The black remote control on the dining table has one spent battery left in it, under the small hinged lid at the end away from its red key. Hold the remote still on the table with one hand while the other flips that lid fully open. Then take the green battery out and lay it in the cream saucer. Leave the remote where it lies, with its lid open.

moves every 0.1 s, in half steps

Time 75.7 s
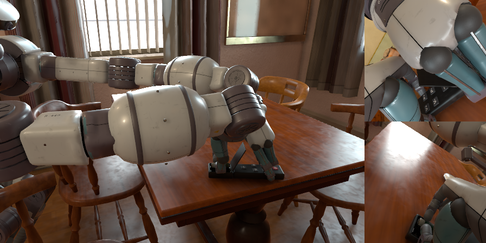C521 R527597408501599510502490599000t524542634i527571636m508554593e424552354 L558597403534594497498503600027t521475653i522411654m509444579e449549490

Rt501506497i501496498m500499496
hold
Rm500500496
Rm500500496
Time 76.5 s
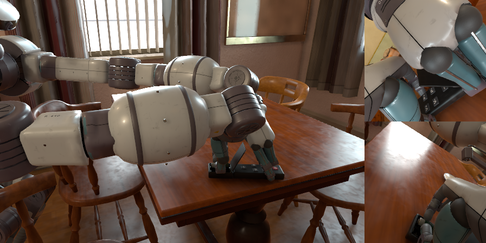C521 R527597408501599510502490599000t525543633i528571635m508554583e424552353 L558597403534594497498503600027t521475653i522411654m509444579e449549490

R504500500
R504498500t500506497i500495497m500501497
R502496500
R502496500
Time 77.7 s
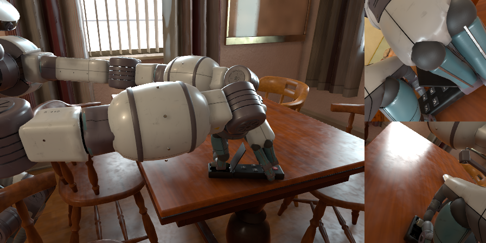C521 R527595408501599510502490599000t524548632i527568634m508555583e424550353 L558597403534594497498503600027t521475653i522411654m509444579e449549490

R502494498i500498499m500500501
R502492500t500501500i500498500
R504492500t500502500i500498500m500500499
R504496500t500501502i500499502m500499509
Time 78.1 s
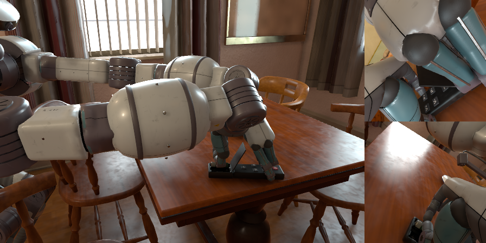C521 R527593408501599510502490599000t524548632i528566634m508555583e424549353 L558597403534594497498503600027t521475653i522411654m509444579e449549490

Rt500503501i500499501
Rt500499500i500500501
R502504500t500502499i500497499m500501501
Rm500500497
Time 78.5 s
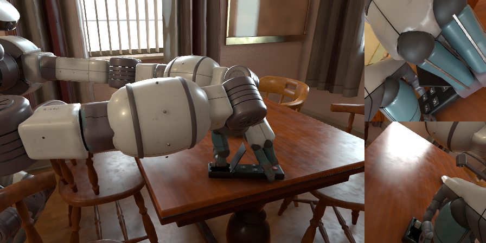C521 R527593408501599510502490599000t524548633i528566636m508554592e424549353 L558597403534594497498503600027t521475653i522411654m509444579e449549490

Rt501504499i501496498m500500496
Rt500502500i500498499m500500496
Rt500502499m500500496 L502504500500500500500
hold
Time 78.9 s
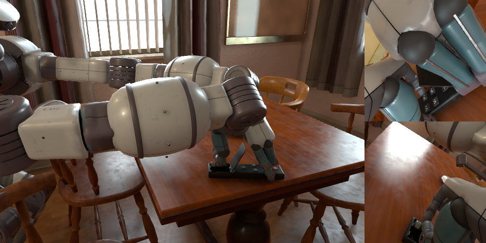C521 R527593408501599510502490599000t524549633i528565636m509554587e424549353 L558597403534594498498503600027t522475653i522411654m509444579e449549490

hold
hold
hold
R498490498502500500500t500500499i500500499 L502508500
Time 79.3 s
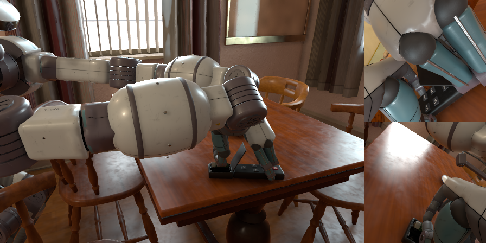C521 R527593408501599510502490599000t524549633i528565636m509554585e424549353 L558597403534594498498503600027t523475653i522411654m509444579e449549491

R494478497504502500500t500492501i499509500m500500503 L502510500
R483470490506502501500t500485500i498517500m500502504 L500514498
R475474486506502501500t500481502i497520500m500501505 L500516498
R470482483506502501500 L502520500
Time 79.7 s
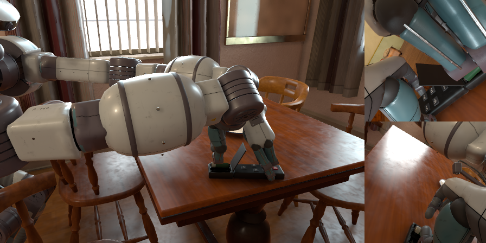C521 R524588406501599513503487599012t524535633i526581635m509555589e421548349 L558597403535594498498503600027t522475653i522411654m509444579e449549490

R475490486506502501500t500493500i499506500m500499503 L502522500
R485498489504502502500t501499499
hold
Rm500500501 Lt502469492
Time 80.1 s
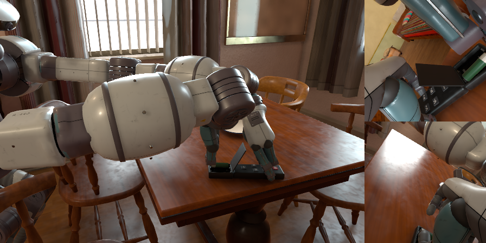C521 R520586405501599516504484599021t524529633i525587635m509554592e417549344 L558597403535594498498503600027t522475653i522411654m509444579e449549490

hold
R504504500
Rt500499501i500501502
Rt500493510i498510512 L502522500
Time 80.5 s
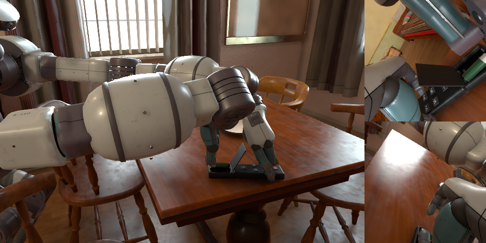C521 R520586405501599516504484599021t525529634i525588636m509554593e418549344 L558597403535594498497503600027t522475653i522411654m509444579e449549490

Rt500478519i496525518
Rt500466517i497533514
Rt498467508i499526505
Rt497479500
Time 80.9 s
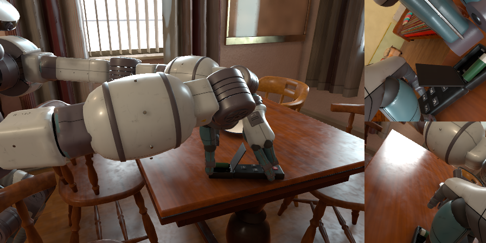C521 R520586405501599516504484599073t524495654i521624654m509554593e418549344 L558597403535594498497503600027t521475653i522411654m509444579e449549491

Ri501506498
hold
hold
hold
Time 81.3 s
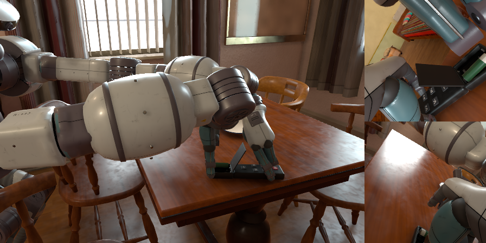C521 R520586405501599516504484599083t522487652i522626654m509554593e418549344 L558597403535594498497503600027t521475653i522411654m509444579e449549491

R504504500t500506501i500498500
R506506499t500509501i500494500
R506506499502500502500t499511501i499493500
R506506499t499511500i499492499
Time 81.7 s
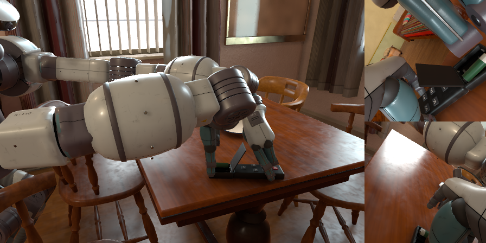C521 R520586405500599516504484599070t522496653i522618655m509554593e418549344 L558597403535594498497503600027t521475653i522411654m509444579e449549491

R506506499502502502500t500511500i500491500
Rt500511500i500490500
R506506499502500502500t500510500i500490500
R508506499t500511500i500490500
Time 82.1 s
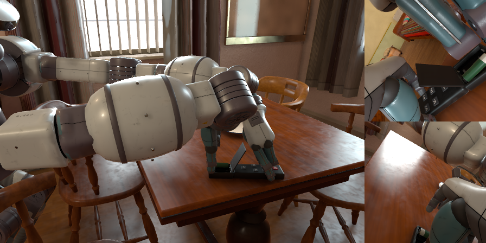C521 R521586405500598517505483598050t521509653i521606655m509554593e418550345 L558597403535594498497503600027t521475653i522411654m509444579e449549491

R508506501502500502500t500510500i500489500
R506506499t500510500i500489500
R506506499502502502500t500509500i501489500
Rt500509500i501489500
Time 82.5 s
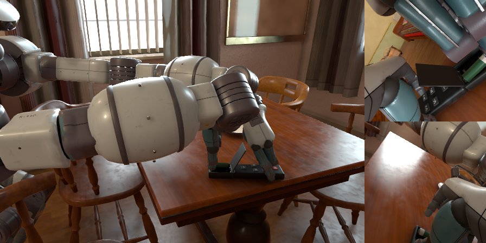C521 R521587405499598518505482598031t521522653i522592655m509554593e419550346 L558597403535594498497503600027t521475653i522411654m509444579e449549491

R506506501502500502500t500509500i501489500
R506506501502500500500t500509500i501489500
R506506499502500500500t500510500i500495500
R506506497502500502500t500502500i500499500
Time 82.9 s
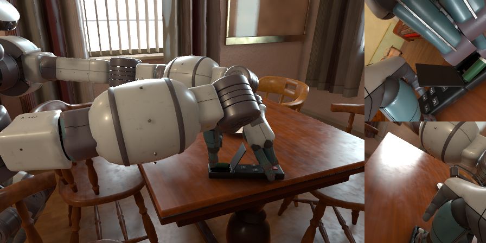C521 R522587405499598520506480598014t521533653i523580655m509554593e419551346 L558597403535594498497503600027t521475653i522411654m509444579e449549491

R506506499502500502500t501503499i501495499m500500499e502496504
R506508501502502502500t500501500i500498500m499500500e502496502
R506506499502502502500t500504500i500498500m499500500
R506506499t500501500i500501500m500500501
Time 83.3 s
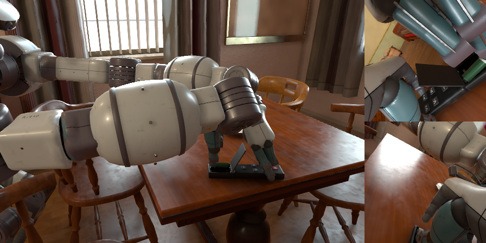C521 R522587406498598521507479598010t521536653i523578655m508554593e419550347 L558597403535594498497503600027t521475653i522411654m509444579e449549491

R506506499502500502500t500504499i501495499m501500499
R506506501t500501500i500500501m501500500
R506506499502500502500t500501500i500499500
R506506499t500506499i500495499m500500498
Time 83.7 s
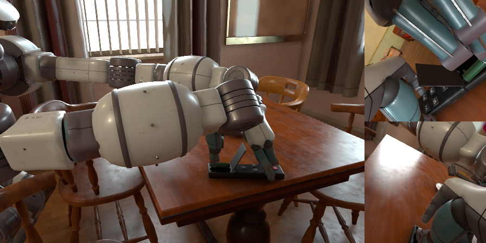C521 R523587406497597522507478597007t522538653i524577655m509554593e420551348 L558597403535594498497503600027t521475653i522411654m509444579e449549491

R506506497502500502500t500500501i500501500m499500500
R506506499t500499501
R506506499502502502500
R506506501m500500501
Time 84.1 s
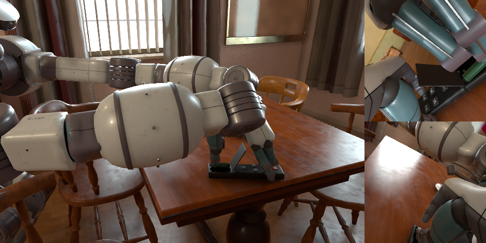C521 R523588406497597524507477597006t521539654i524577655m508554592e421551348 L558597403535594498497503600027t521475653i522411654m509444579e449549491

R506506499502502502500
R508506499502500500500
R508506499502500500500
R506506499502500502500
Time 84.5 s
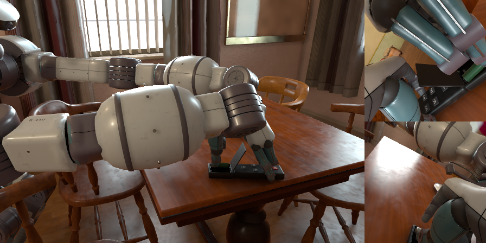C521 R524588406497597525508475597007t521538654i524577655m508554593e421552349 L558597403535594498497503600027t521475653i522411654m509444579e449549491

R506506499
R506508499502500502500
hold
hold
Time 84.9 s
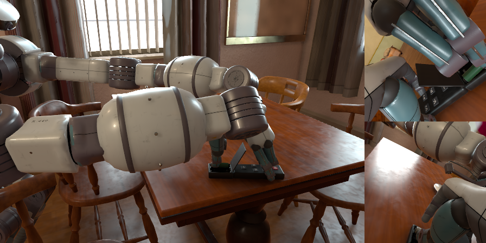C521 R524589406496596526508474596007t521538654i524577655m508554593e421553350 L558597403535594498497503600027t521475653i522411654m509444579e449549491

hold
R504512502
R504520502
R504526502
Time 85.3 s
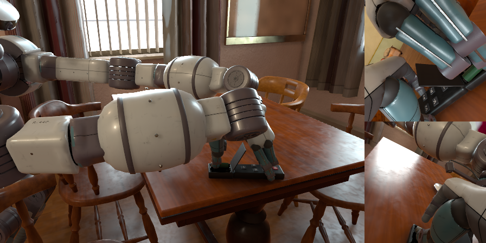C521 R525590407496596526508474596007t521538654i524577655m508554593e421553350 L558597403535594498497503600027t521475653i522411654m509444579e449549491

R504526502
R502522502
R502516500
R504508498
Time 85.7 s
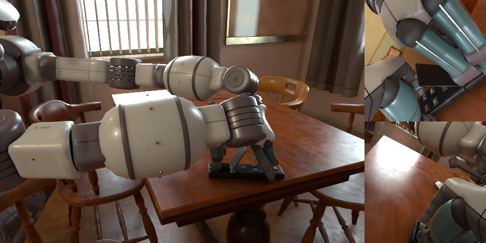C521 R525593407496596526508474596007t521539654i524577655m508554593e421555350 L558597403535594498497503600027t521475653i522411654m509444579e449549491

hold
hold
hold
Rt500505500i500496500
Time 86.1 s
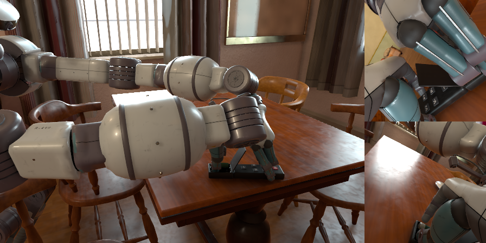C521 R525593407496596526508474596006t522539654i524577655m508554593e421555350 L558597403535594498497503600027t521475653i522411654m509444579e449549491

Rt499506500i500495500
R504506500t500506500i501494500
Rt500500499i501494500
Rt500504499i500497499
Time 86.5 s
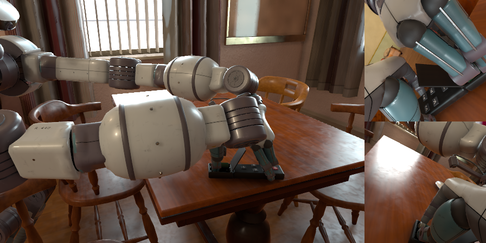C521 R525593407496596526508474596001t522542654i524573656m508554593e421555350 L558597403535594498497503600027t521475653i522411654m509444579e449549491

Rt501509497i501493497m500500498
Rt501514496i502490496m500499496
Rt501514496i502489496
Rm501500496
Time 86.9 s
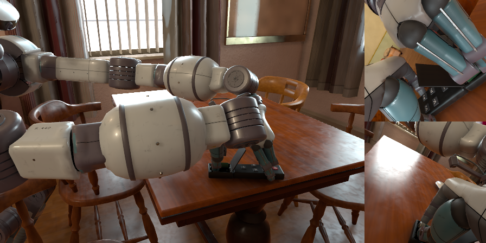C521 R525594407496596526508474596000t522544653i524572655m508554590e421555350 L558597403535594498497503600027t521475653i522411654m509444579e449549491

Rm501500496
Rm500500496
Rm500500496
hold
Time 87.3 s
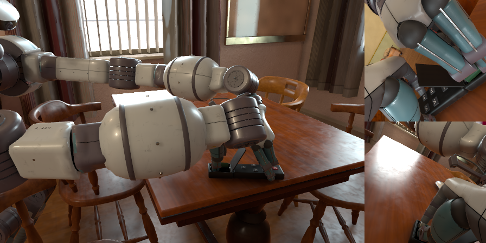C521 R525594407496596526508474596000t522544653i524572655m509554585e421555350 L558597403535594498497503600027t521475653i522411654m509444579e449549491

Rm500500496
hold
Rm500501497
hold
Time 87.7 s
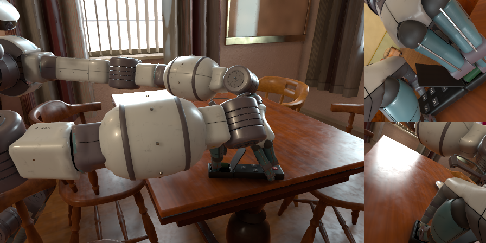C521 R525594407496596526508474596000t522544653i524572655m509554581e421555350 L558597403535594498498503600027t521475653i522411654m509444579e449549491

hold
Rm500501498
R502506500
hold
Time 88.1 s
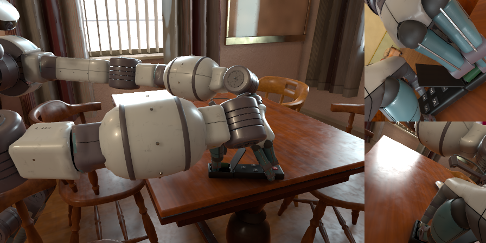C521 R525594407496596526508474596000t522544653i524572655m509556579e421555350 L558597403535594498498503600027t521475653i522411654m509444579e449549491

hold
hold
R504506502
R504504502
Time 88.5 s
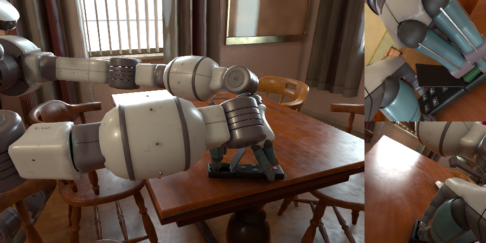C521 R525594407496596526508474596000t521544653i524572655m509556578e421555350 L558597403535594498498503600027t521475653i522411654m509444579e449549491

R504502504
R502500504
R502498504
R504498502
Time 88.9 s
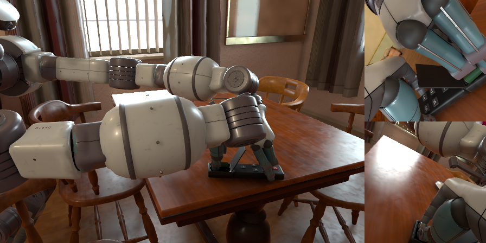C521 R525593408496596526508474596000t521544653i524571655m509556578e421555350 L558597403535594498498503600027t521475653i522411654m509444579e449549491

R504498502
R504498502
R502498502
R502502502t502505499i500498500m500500501
